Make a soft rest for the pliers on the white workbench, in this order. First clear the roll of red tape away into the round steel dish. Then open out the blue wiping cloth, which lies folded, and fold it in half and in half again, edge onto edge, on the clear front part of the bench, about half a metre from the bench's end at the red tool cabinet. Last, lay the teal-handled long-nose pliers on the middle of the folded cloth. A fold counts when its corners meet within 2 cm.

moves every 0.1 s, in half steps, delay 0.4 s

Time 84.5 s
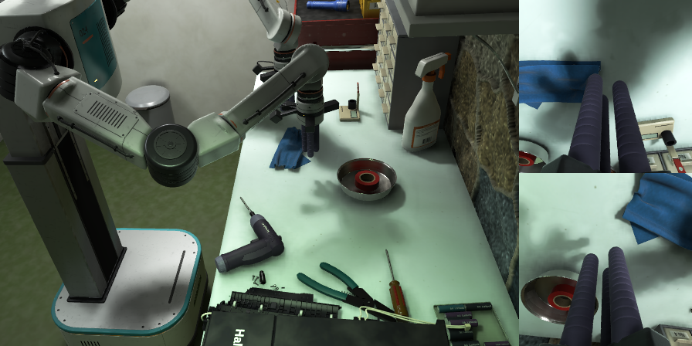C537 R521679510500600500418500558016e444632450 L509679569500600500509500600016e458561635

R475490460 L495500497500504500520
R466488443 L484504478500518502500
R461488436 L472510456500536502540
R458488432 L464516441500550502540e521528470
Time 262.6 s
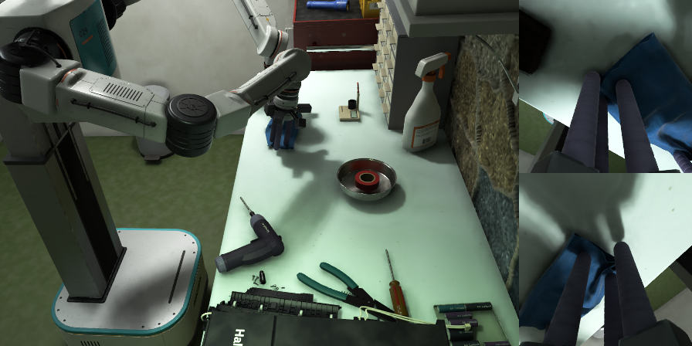C537 R499695545480598499474493404033e453625468 L502696589502600506575503434023e454580654

R502504500500500502488 L501502496501500508492
R504504499500500500500 L501502496504500512500
R504504499500500498491 L499500496505500515497
R504504499499500496500 L499500496503500516500
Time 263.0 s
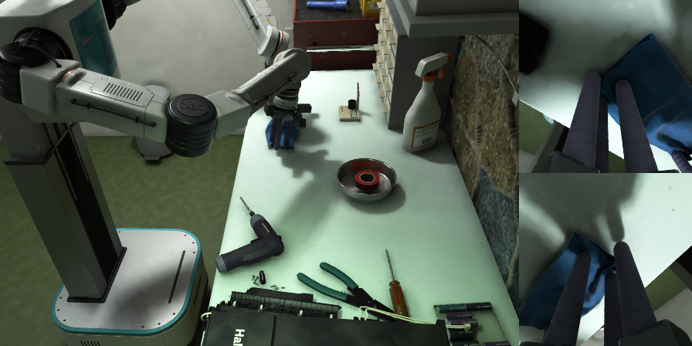C537 R500695545480598499474493404033e453625468 L502696588501600506575503434020e455580654

R504504501499500496493 L499502496502500514494
R504504501499500494493 L501502496501500506494
R504504499499500494500 L499502496500500500495
L500502498500500500495
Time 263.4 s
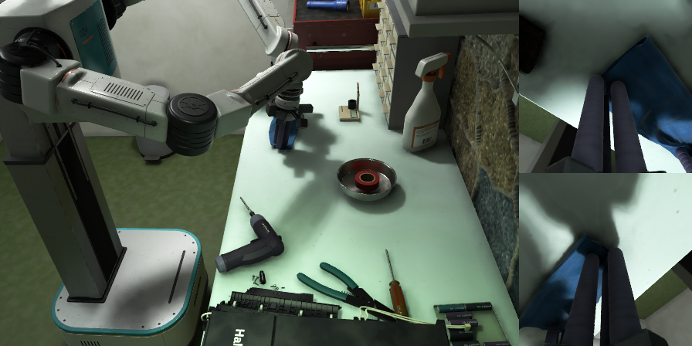C537 R501695545481598498474494404014e453625468 L503696588491599508575512435012e457581649

L498502498500500500495
hold
R500502498
R502494498 L500492498
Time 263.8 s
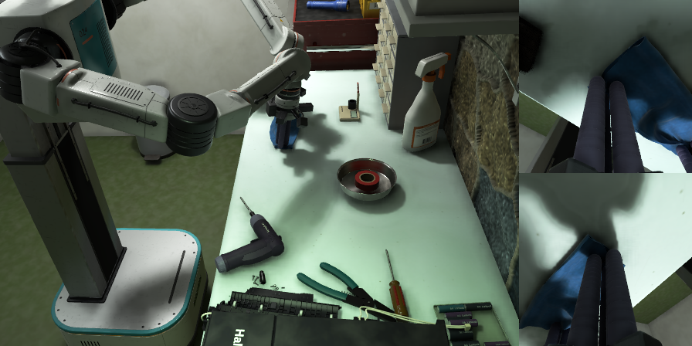C537 R502696546485599498474494404009e453625468 L503696587489599509574514435009e458581648

R506484497 L500484498
R506478497 L500476498
R504476497500500498495 L500476498
R500484498 L500484498
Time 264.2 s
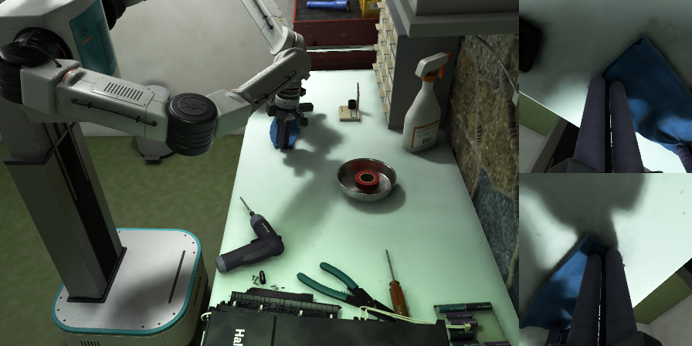C537 R502695546485599498474494404009e453625468 L504695587489599508574514435009e458581648

R498494498500500500500
hold
hold
R498498498500500500490
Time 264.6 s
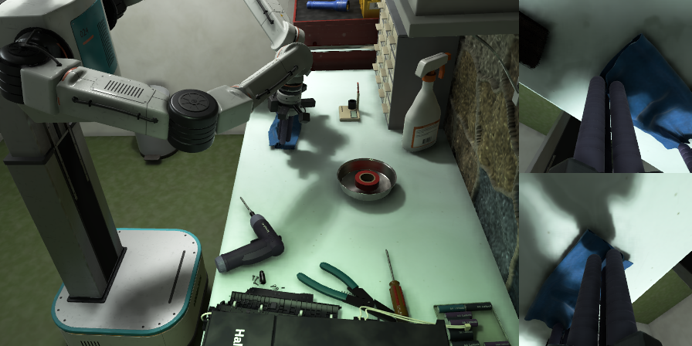C537 R504691545485599498474494404009e454623468 L504691587489599508574514435009e458578648

hold
hold
hold
hold
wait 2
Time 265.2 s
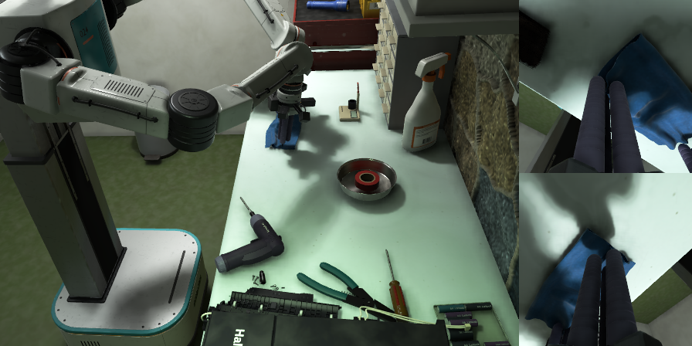C537 R504692545485599497474494404009e454622468 L504691587489599508574514435009e458578648

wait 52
R488492500499496494509
R478488500498494488514
R470490501498494486500
R468498501496494487511
R472506501496494488500
R478512500498494490500
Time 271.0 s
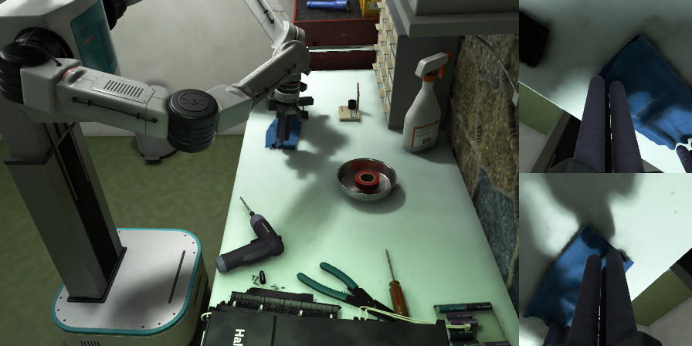C537 R502690546489599496476494403022e453622466 L504691587489599508574514435009e458578648

R486518500
R494520499
R500520498
R500516498
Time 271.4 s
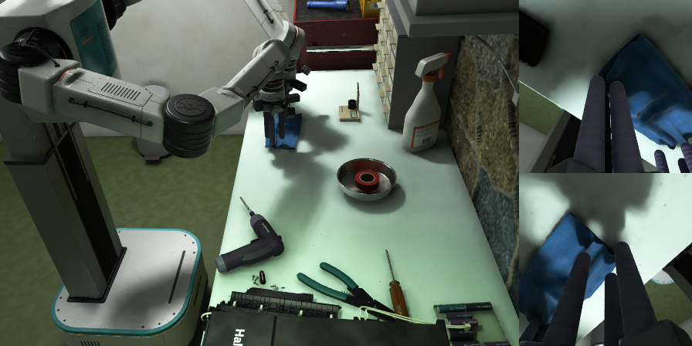C537 R496692546499600494480494402033e452623462 L504691587489599508574514435009e458579648

R498508498
R496504499500500498494
R500504500
R502504500498500500487
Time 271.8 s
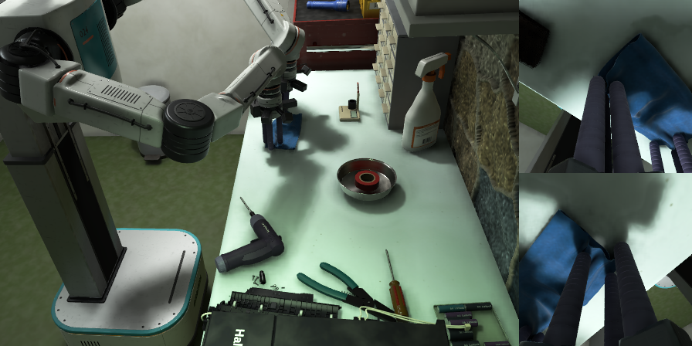C537 R496696546499600494480494402033e451626462 L504691587489599508574514435009e458579648

R504502499
R506502501500500500492
R506504501
R504502499500500500494
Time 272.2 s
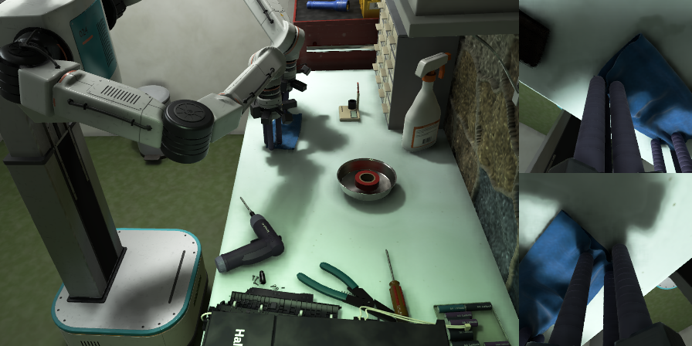C537 R496696546500600494480494402021e451625463 L504691587489599508574514435009e458579648

R504502499500500500494
R504502501500500502495
R502502500500500500495
R500502498500500500495
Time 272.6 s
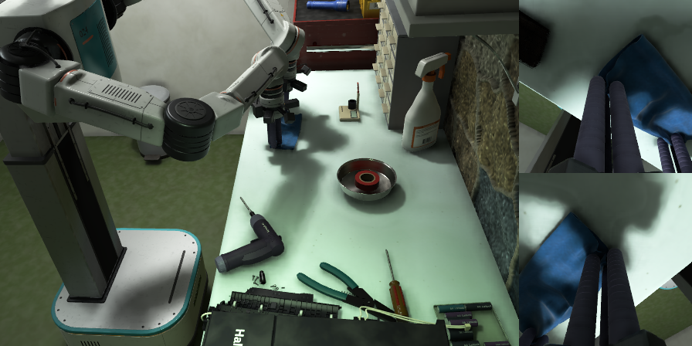C537 R497696547500600494480494402010e452625464 L504691587489599508574514435009e458579648

hold
hold
hold
hold
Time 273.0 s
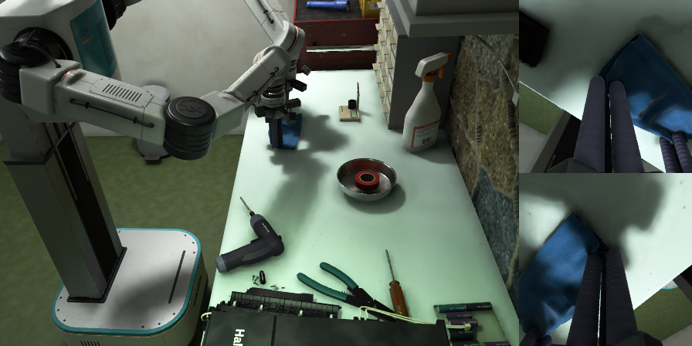C537 R498696547499600494481494402010e452625465 L504691587489599508574514435009e458579648

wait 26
R500498498500500502500
R500492498501500504500
R500486498501500504500
R502482498501500504500
R502484498
R500484498501500504500
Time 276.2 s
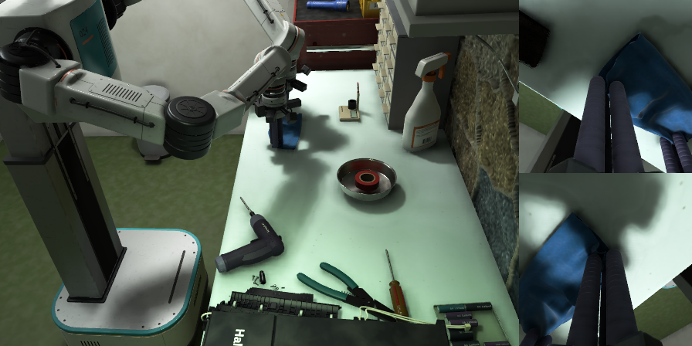C537 R498696547498600494481493402009e452625465 L504691587489599508574514435009e458579648

R500484498501500504500
R500486498501502504500
R500492498
hold
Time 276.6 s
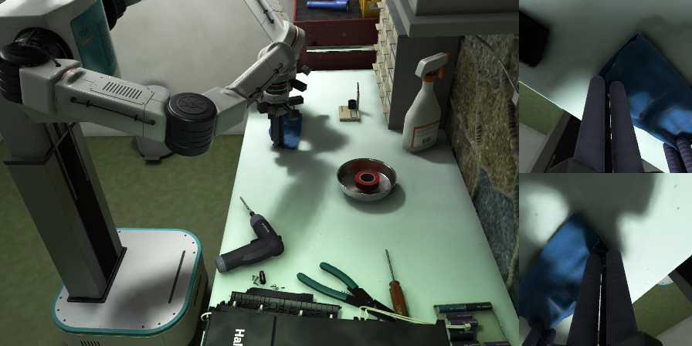C537 R499692547495600494481493402009e453623466 L504691587489599508574514435009e458578648

R498496498
hold
R498498498
hold
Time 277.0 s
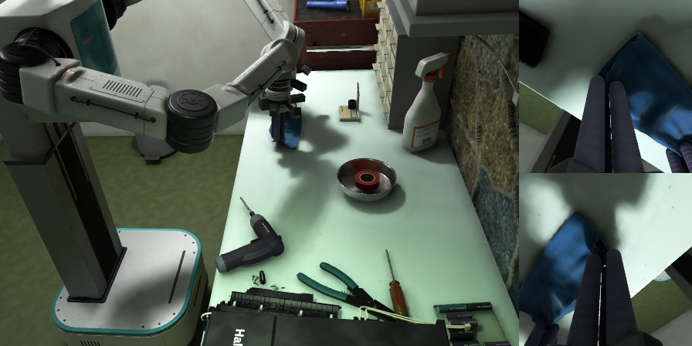C537 R499691547493600494480493402009e453622466 L504691587489599508574514435009e458578648

hold
R499498496
hold
hold
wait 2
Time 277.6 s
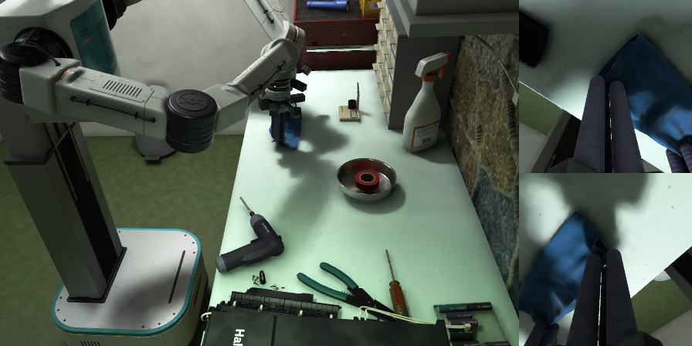C537 R499691547493600494480493402009e453622466 L504691587489599508574514435009e458578648

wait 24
R500492498
R502488498502500500510
R502490498502500500503
hold
hold
hold
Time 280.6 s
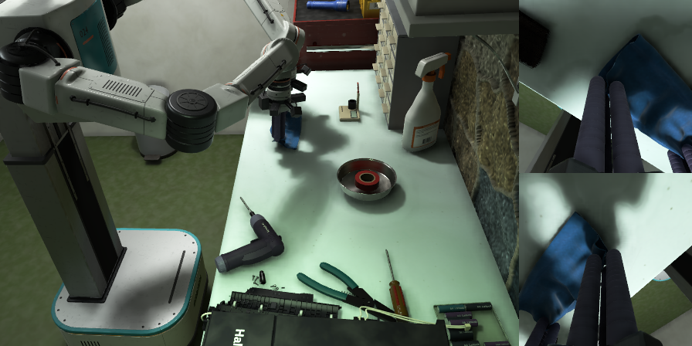C537 R500690546493600495480494402012e453621465 L504691587489599508574514435009e458578648

hold
hold
hold
R499494494502502500505 L500494498495492493500
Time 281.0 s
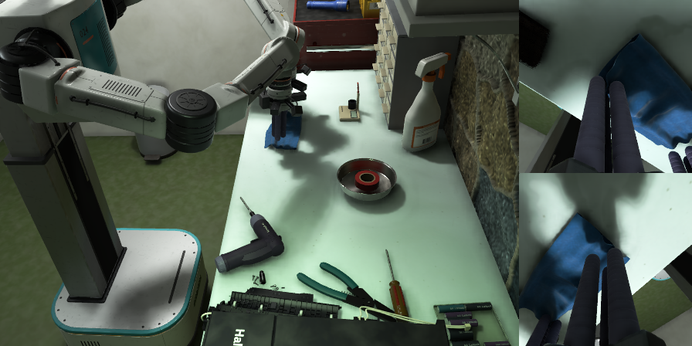C537 R500689546493600495480494402013e453621465 L504691587489599508574514435009e458579648

R498490488506504499511 L504490497489484484500
R496488487508504497500 L504488497487480482500
R495490485508504497504 L503488495487480482500
R497492484508504499500 L505490495487482482500
R497496484508506499504 L508490497487482482500
R497498484508506499500 L508488497489480482500
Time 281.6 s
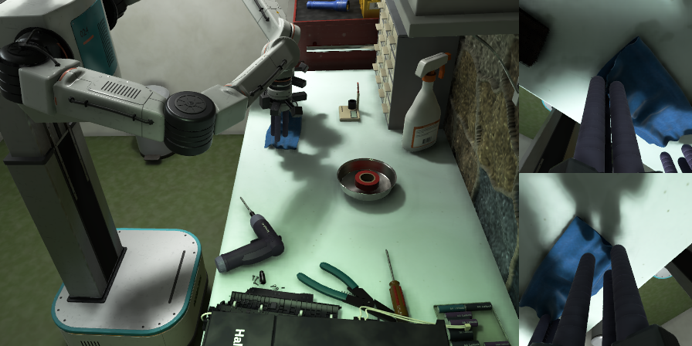C537 R500688545494600499478497402024e452622462 L505690587497600501581503442009e454577654

R497498484508504499504 L508488499491480481500e484502523
R497500484508504499500 L510488496491480481500e487504518
R495500485508504499504 L510488496491478481500e488500514
R497500482508506499500 L510488498493478481500e491498510
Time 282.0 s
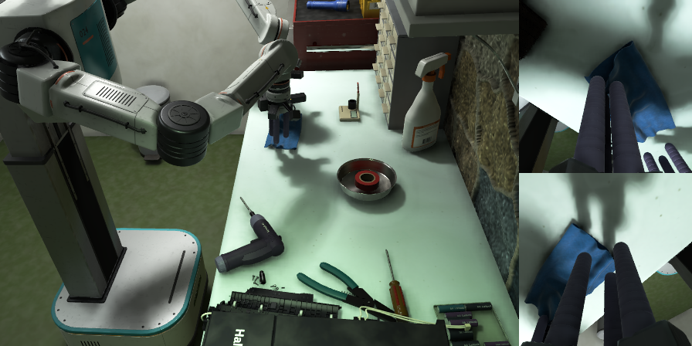C537 R500687542495600505474503403032e450624456 L507688586512599493588486455009e449576660

R497500484508506499503 L510488496493480481500e493502509
R497500484508504497500 L510488496493480481500
R497500484508504497504 L512488498493478481500
R497502484508504499500 L514488498491478481500
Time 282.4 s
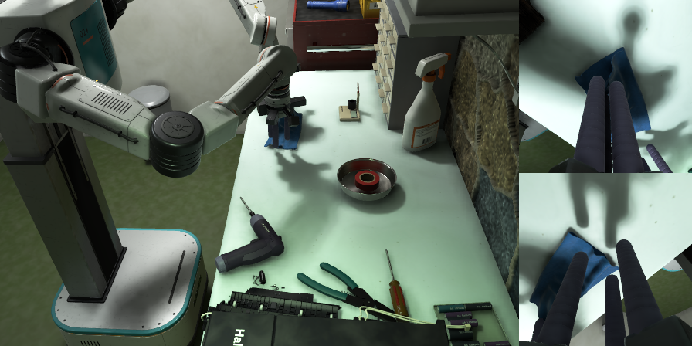C537 R500687538497599511471509405040e446627450 L509686586527596489591471471009e446576665

R497500484508504499504e483520485 L517488495489480482500
R497500484506506499500 L519488495487480482500
R498500486506504499500 L518488497489482484500
R499498492504502499500 L510492498494490489500
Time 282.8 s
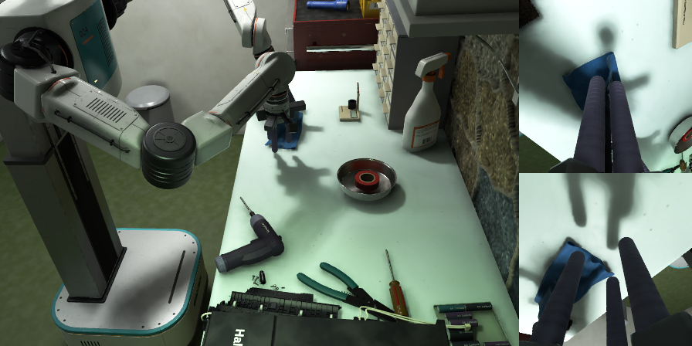C537 R500688535499599517468515407047e443629445 L512684586542590489589457488009e444576667

L502496498497496494500
R498498500
L498498500
hold
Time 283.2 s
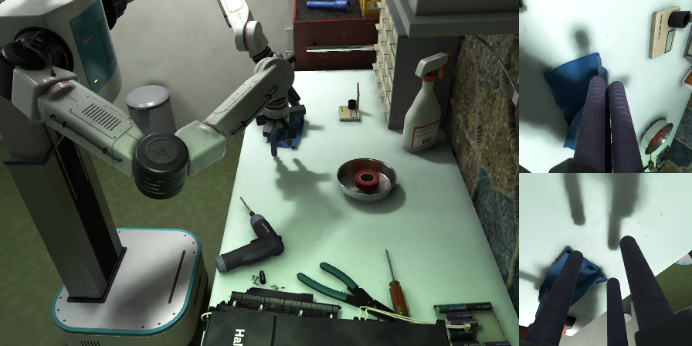C537 R500688532500598521465519408051e439632441 L516682585553584488585447502009e443579669

hold
L500498500
hold
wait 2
R500488514501490494500 L500498498
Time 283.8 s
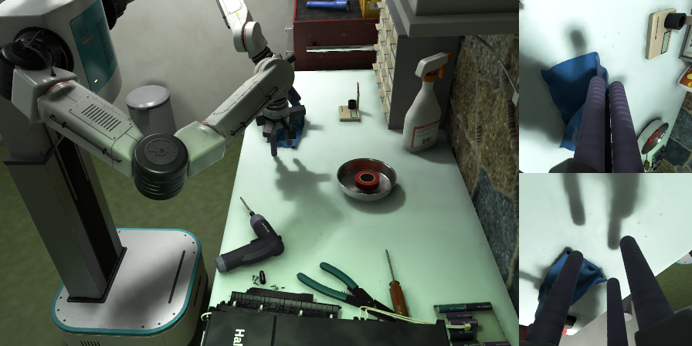C537 R500688532500598521465519408051e440632442 L516682585554583488584446503009e443580669

R501480528502480489500
R500480538502476488500
R501488540502476488496
R501494542502476488500
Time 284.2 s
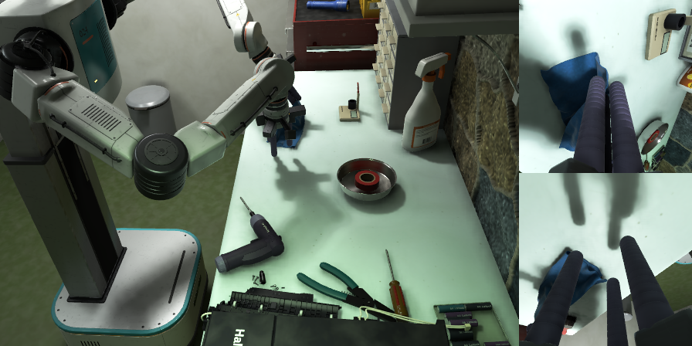C537 R500687534501598521468520407051e440632442 L517682585554583488584446503009e443580669

R501498542502476486494
R499500543502478488500
R497500543504478487500
R500504536502480488500
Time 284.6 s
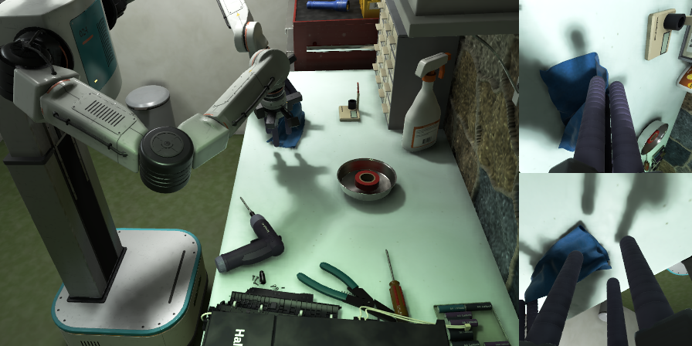C537 R500685543506597523488523404050e443631446 L517682585554583488584446503009e444580669

R499508533502482489500
R502512522
R500516510
R501518506 L498498498
